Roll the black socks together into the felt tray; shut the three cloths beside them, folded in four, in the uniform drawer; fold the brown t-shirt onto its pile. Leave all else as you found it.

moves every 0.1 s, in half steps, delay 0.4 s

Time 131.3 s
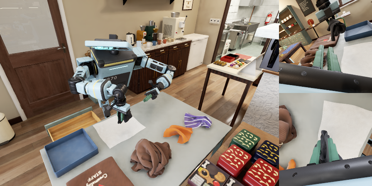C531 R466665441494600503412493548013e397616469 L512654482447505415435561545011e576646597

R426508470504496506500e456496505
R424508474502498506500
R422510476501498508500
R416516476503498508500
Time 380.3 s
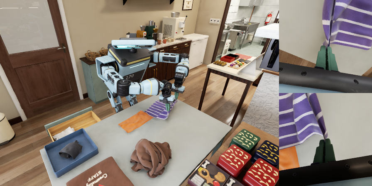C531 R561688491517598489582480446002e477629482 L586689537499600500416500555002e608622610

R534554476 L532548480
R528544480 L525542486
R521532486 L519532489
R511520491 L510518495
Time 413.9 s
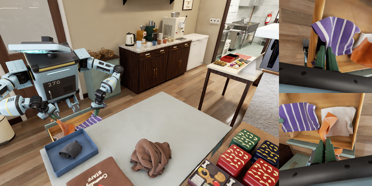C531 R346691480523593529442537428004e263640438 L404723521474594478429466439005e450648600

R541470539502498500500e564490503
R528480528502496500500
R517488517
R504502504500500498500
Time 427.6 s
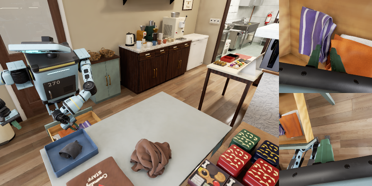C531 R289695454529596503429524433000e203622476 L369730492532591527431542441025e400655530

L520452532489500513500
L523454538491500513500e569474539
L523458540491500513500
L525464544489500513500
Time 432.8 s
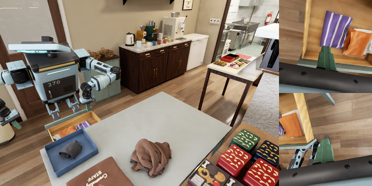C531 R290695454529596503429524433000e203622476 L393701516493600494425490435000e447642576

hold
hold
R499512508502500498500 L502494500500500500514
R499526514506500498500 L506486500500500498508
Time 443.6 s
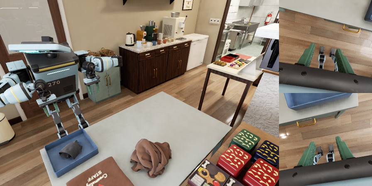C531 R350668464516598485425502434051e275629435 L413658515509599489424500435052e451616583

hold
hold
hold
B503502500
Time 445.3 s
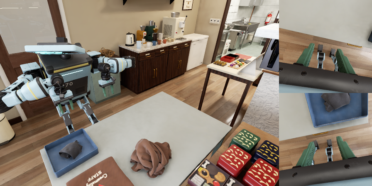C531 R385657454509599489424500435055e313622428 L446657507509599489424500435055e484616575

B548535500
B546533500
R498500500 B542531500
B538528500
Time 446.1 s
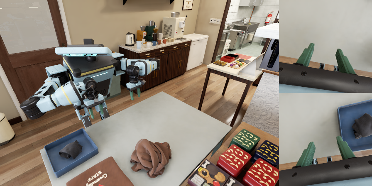C531 R437657442509599490424500435055e364622416 L498658495509599489424500435055e536616563

B511508500
B505504500
hold
hold
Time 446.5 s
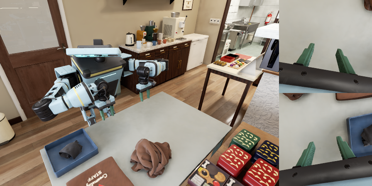C531 R455657439509599490424500435055e382622412 L515658491509599489424500435055e554616559

hold
hold
R507500486500500500504 L503500484500500502504
R514498473502500502509 L505498466500500504509
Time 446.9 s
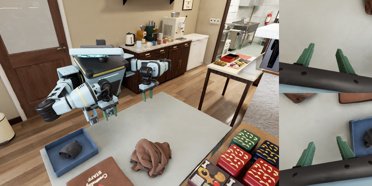C531 R457657438509599490424500435055e384622412 L517657491509599489424500435055e555616559

R519498461504500502500 L506498450502500504500
R523498456504500502504 L508498440502500506504
R526498448504500502500 L509498432500500506500
R528498444504500504504 L511498429500500506504
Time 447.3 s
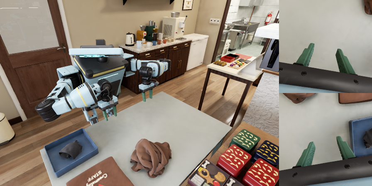C531 R457657437509599489424500435058e384622412 L517657489509599489424499435059e555616558

R531498440 L512496423499502508500
R533496436502500502504 L512496419499502508504
R533496436504500504500 L510496419499500508500e468494439
R533498438504500504504 L510498421499500508504e466492443
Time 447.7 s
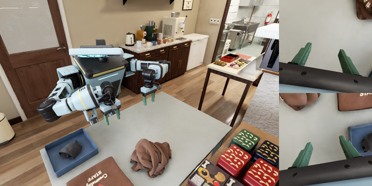C531 R463656426507600493424501435072e387622412 L519657475504599490424496435072e551617546

R531498440504500502500 L510496423499500508500
R528496444502500502504 L512496427500500506504
R526496448502500502500 L509498432500500506500
R523496456502500502504 L508498442498500504504
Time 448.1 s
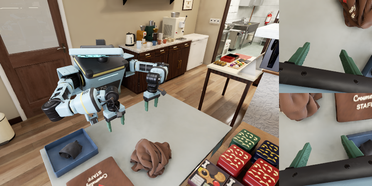C531 R469656414504600496424500435076e392621412 L522656459498600491424492435076e546617536

R519498465 L507496454498500504500
R516498473500500500500e521488508 L507496464
R509498485 L503498480
R502498496500502500500 L500500494500500500500
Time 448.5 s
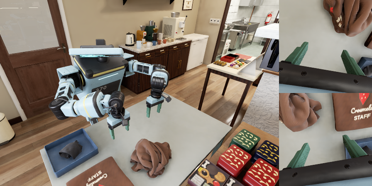C531 R476655400501600500424500435088e403619415 L524655442491599492425488435088e535616521

R500500500
hold
L502502500498500498494
R496498504498498498500 L508510497494500494500
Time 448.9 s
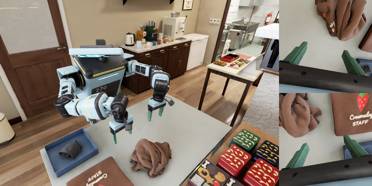C531 R478655395500600500424500435088e406618416 L525655436489599491425486436088e530615516

R492496505496496498496 L519520493489500489494
R487492507496494496500 L525528492483500485500
R487490509496492494494 L531534492479500482494
R485490509496492494500 L535540491478500478500
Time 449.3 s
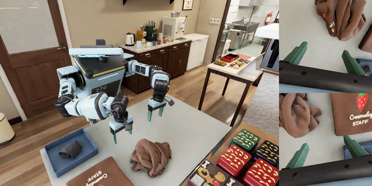C531 R478655395500600500424500435088e406618416 L525655436490599491425486436082e531615516

R483490509494492494500 L539542489476498476494e530518534
R479490510494492494500 L537544489476500478500e528518534
R479488512494490494496 L537546489476500478494
R479488512494490494500 L537548487477500480500
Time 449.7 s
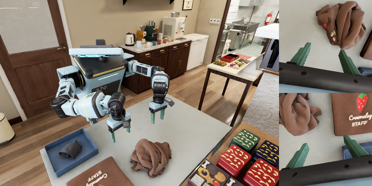C531 R476653397504600497427501431082e399618414 L531662434503597477423487437070e537620523

R479486512495490492500 L533548484481500483494
R479486512495490492500 L529550482487500487500
R477486512493488491496 L523550482491500491500
R479486512493488491500 L522552480
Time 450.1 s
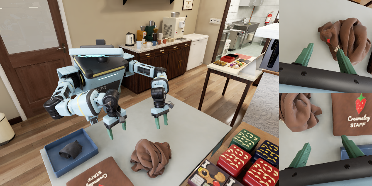C531 R471651400510599493432501426078e392618412 L540672431519590460422490439058e542625529

R479488512495490492500 L520556477
R479488512494490494500 L520560475e478526476
R479488512494490494496 L520560477e476526476
R483488511494492494500 L515554481e476526478
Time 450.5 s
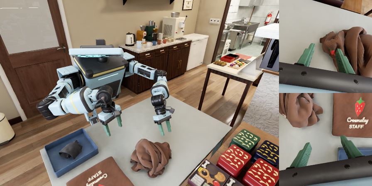C531 R467648402516598489438501421074e385619412 L545682427527584452421491440052e542631530

R483490511494492494500 L511550485
R485492509496492494500 L509546491
R487492507496494494496 L504540494
R490492505498496496500 L502530496
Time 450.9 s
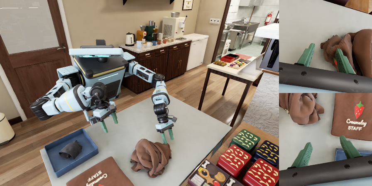C531 R462645405523596486445501417070e377619411 L550695422527584452421491440052e537637525

R492494505498496498500 L502524498
L502514498
hold
L500504500
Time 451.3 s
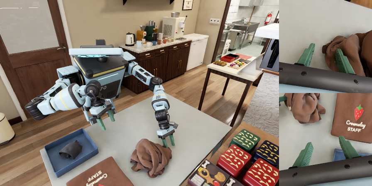C531 R459643407529594483449500414066e372619412 L552704420527584452421491440052e533643521

hold
hold
L500502500500500500491
L498502498500500500483
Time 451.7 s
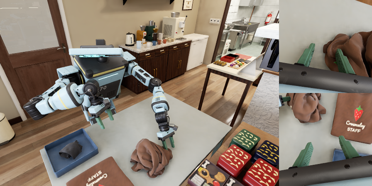C531 R458642408530594483451500413066e370619412 L552707419527583452421491440052e531644521

hold
L498504498502498500491
L498502498
L498502498502500498491
hold
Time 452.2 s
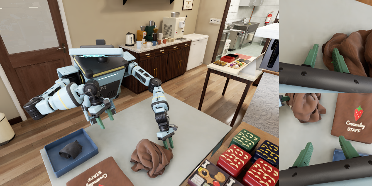C531 R458642408530594483451500413066e370619412 L552708419527583451421490440036e531644521

L500502500500500500491
hold
L500502498500500500495
L498502498500500500495
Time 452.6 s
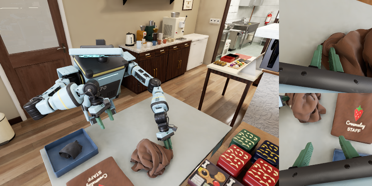C531 R458642408530594483451500413066e370619412 L551708419527583452421491440018e530644520

hold
hold
hold
hold
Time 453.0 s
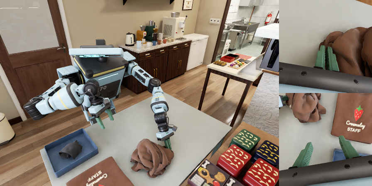C531 R458642408530594483451500413066e370619412 L551708418527583452421491440005e530644520

hold
L500500500
R500500502496496498500 L503490512502498498500
R500500502492492495503e486496501 L506478525502496496500
R500500504488490495500 L509466535502496496500e538474533
R500500504486488493500 L511456543502496496500
R500500504484488493500 L511448547502496494500
R498504504484488493500 L508450551502496494500
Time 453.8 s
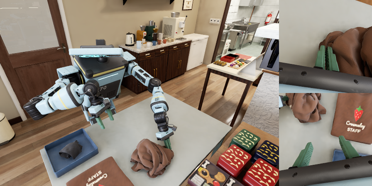C531 R458642408531593482453499412066e369619412 L551706420529583453421492439005e533643522

R498500506485484491500 L508444551503496492500
R500500506483484491503 L508440551503496492500
R500500506481484491500 L507436547498498494500e529460542
R499500508479482490500 L505432544496500496500
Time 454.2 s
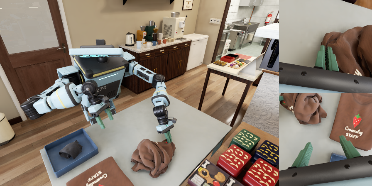C531 R458643409537589475460491409069e365619413 L553697430533583455423496437005e542637531

R497500508479480488500 L503428546494500496500
R499502508479480488500 L501424546494500496500
R499498508477480488500 L501416546494500494500
R497500508475480488503 L501414546494500494500e516458547
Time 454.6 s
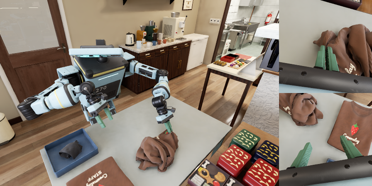C531 R458643410546583469470482406072e360620413 L554685439538581455424500435005e548631539

R497500510475478488500 L499414546492500493500e514456549
R499500512475478488500 L495412544492500493500e511458547
R499498512475478486500 L493412542494500496500
R499498512475476486500 L491412537494500496500
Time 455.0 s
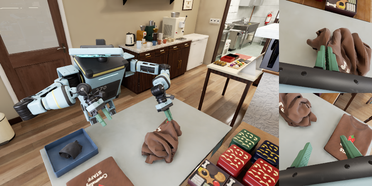C531 R458642412559572463483466407074e351623416 L554665451542577451424500435005e554621553

R497500512475476486500 L487418535492500493500
R497500512475478486503 L485418535493498491500
R497500514473478488500 L485418535492498493500e498464528
R497498514473476488500 L485416533492500493500e496460528
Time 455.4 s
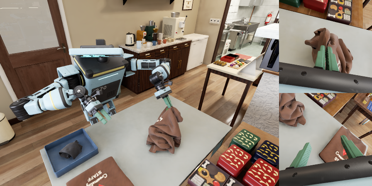C531 R457642414572558461495449414075e343625420 L553646461545572447424500435005e556613563

R497498514475476486500 L485416533490500493500
R497498514475476486500 L483418533490500493500
R497498516475476486500 L484418531493500491500
R497500516475478486503 L484418531493500491500
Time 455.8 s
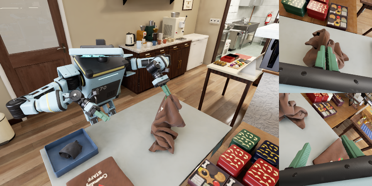C531 R457642417582545464503435424078e336626423 L550630468549567444424500435005e556607567

R497500514475478486500 L484418529490500493500e489464517
R497498514475478488500 L484416527490500493500e489462519
R495498514475480488500 L484416523491500491500
R495500514477480488500 L484418521491500491500
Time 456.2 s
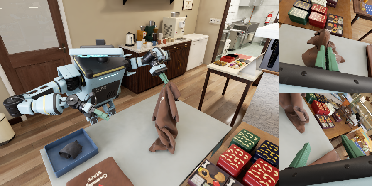C531 R456642420592530473508421440078e329626428 L547612475552560439424500435005e555601573

R497500512483482491500 L487428515492500493500
R497500510486486493503 L491440511494500496500
R497500508486490493500 L491446509494500496500
R500500506488492495500 L491452509494500496500
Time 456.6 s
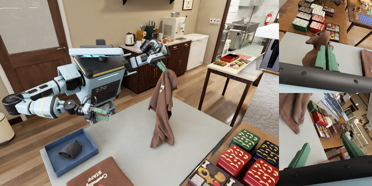C531 R455642424598515486508409460081e324626432 L542591482556552435424500435005e552592577

R500500506492492495500 L493462508496500496500e492482505
R500500504494494496500 L496470506496500496500e492484505
R500502504494494498500 L498472504
R505496512494492498500 L498472504496500498500
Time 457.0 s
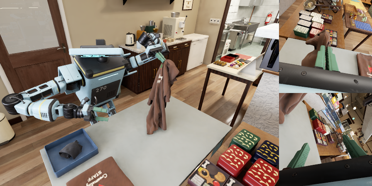C531 R455642426599508494506404471084e324627433 L540578485557547433424500435005e550587576

R505498512494492496500e502542504 L496472504496500498500
R498502502494496496500e495554514 L496472506496500496500
R492504497492496497500e496588528 L493456508494500496500
R490504499486492495500e503628542 L489426511492500493500
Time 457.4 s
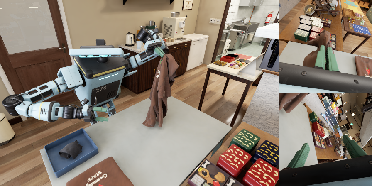C531 R455642427600506499506403476084e324630433 L539571486558544432424500435005e548584577

R490502501484488493503 L487406515491500491500
R493498510485486491500 L485404515489500491500
R497498512485488491500 L489412513489498491500
R499500510486490493500 L491422511491498491500
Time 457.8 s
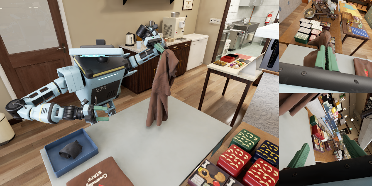C531 R455642428600504504504402482084e324649438 L538562487560540430424500435004e546580577

R497500508490490495500 L491432509492500493500e485480483
R498498506492490495500 L491446509494500496500
R498500504494494496500 L496466506496500496500
R500500502496498498500
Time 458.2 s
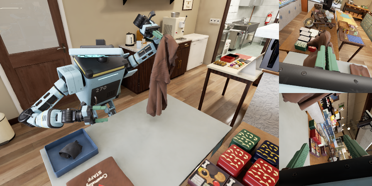C531 R453642430599499513499400494087e328665444 L535542491562531428424500435004e541573575

L500496500
hold
hold
hold
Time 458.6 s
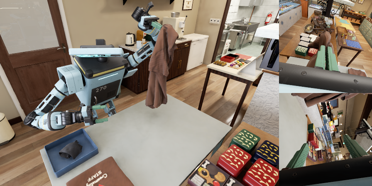C531 R453642431598496518497400499087e330669446 L534533492563526427424500435004e539570573

hold
hold
hold
hold
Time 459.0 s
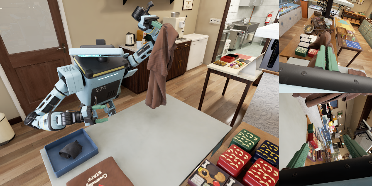C531 R453642431598496518496400500087e330670446 L534532492563526427424500435004e539570573

hold
hold
hold
hold
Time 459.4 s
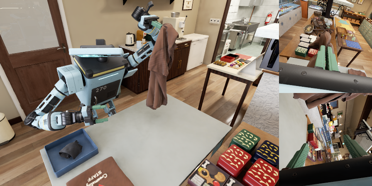C531 R453642431598496518496400499087e330670446 L534532492563526427424500435004e539570573

hold
hold
hold
hold
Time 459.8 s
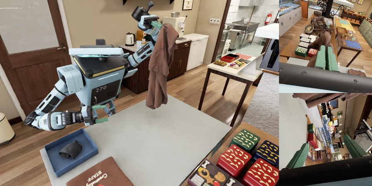C531 R453642431598496518496400499087e330670446 L534532492563526427424500435004e539570573

hold
hold
hold
hold
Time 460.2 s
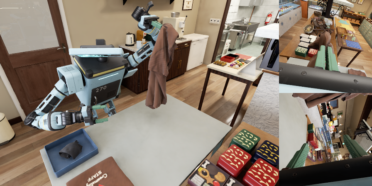C531 R453642431598496518496400499087e330670446 L534532492563526427424500435004e539570573

hold
hold
hold
hold
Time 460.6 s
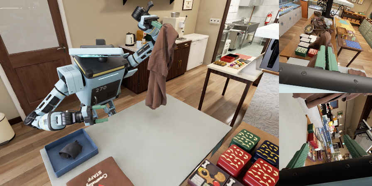C531 R453642431598496518496400499087e330670446 L534532492563526427424500435004e539570573

hold
hold
hold
hold
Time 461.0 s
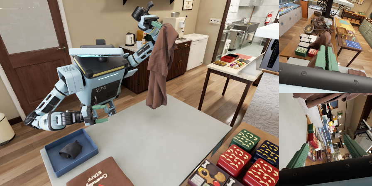C531 R453642431598496518496400499087e330670446 L534532492563526427424500435004e539570573

hold
hold
hold
hold
